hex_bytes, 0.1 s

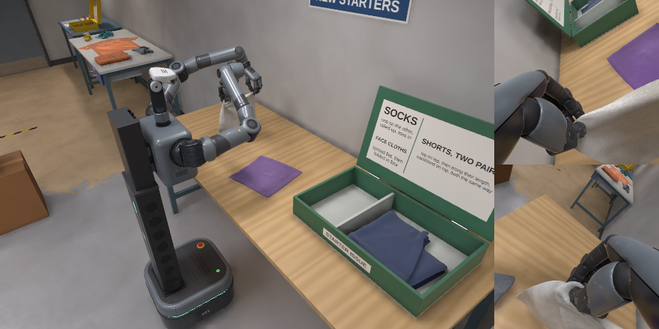R -164 767 1758, -1 100 -1, -57 0 82, 0, tips 16 44 121, 25 59 125, 6 58 125, -13 51 121. L -13 762 1864, 0 100 0, -77 0 64, 0, tips 18 -44 120, 25 -61 125, 6 -61 125, -13 -53 121. Base. Camera 1076, -3 56 83, 100 6 0

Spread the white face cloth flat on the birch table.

7F98077FC800800800FFF800800800800800800800800800800800800800800800800800800FFF800800800800800800800800800800800800800800800
